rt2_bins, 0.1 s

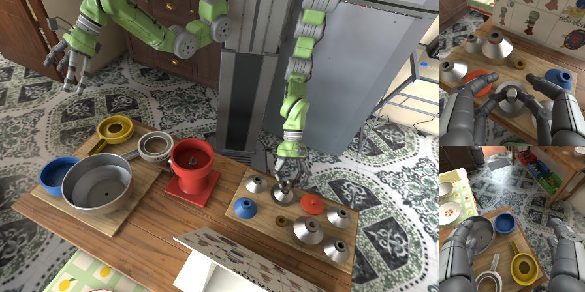R 463 -568 360, 51 -49 -71, -70 -72 0, 126, tips 18 -74 147, 18 74 147, -18 74 147, -18 -74 147. L 585 147 96, 69 6 -72, 9 -100 0, 46, tips 18 31 147, 18 -31 147, -18 -15 148, -18 14 148. Base. Camera 1051 -93 807, -65 -1 -76, -8 100 5

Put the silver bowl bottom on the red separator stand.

0 128 128 128 128 128 128 0 128 128 128 128 128 128 128 128 128 128 128 128 128 124 139 128 128 126 163 128 128 128 128 128 128 128 128 128 128 128 128 128 128 128
